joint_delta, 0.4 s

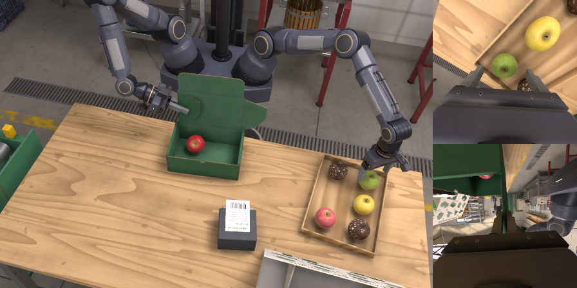R joints 22 35 10 122 56 55 29, 370 -61 168, 0 94 -34, -100 -1 -2, 8. L joints 50 47 14 54 -27 68 -3, 462 620 83, 0 0 -100, 51 -86 0, 94. Torso joints 506. Base. Camera 1391 217 1246, -63 -10 -77, -18 98 2

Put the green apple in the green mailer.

R500500500500500499500499 L508545489501496451500467 B500500500
